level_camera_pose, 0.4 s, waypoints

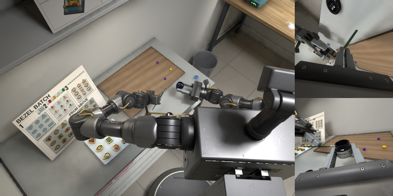R 241 1179 796, -96 0 29, 29 0 96, 42. L 112 1175 713, 53 69 49, -84 38 38, 5. Base. Camera 1267, 4 86 52, 100 -4 0
R560795449404500529529500596042 L528794428553569549416538538005 B500500500

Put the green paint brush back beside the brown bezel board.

R560795449404500530530500596033 L521810414551564558424501566000
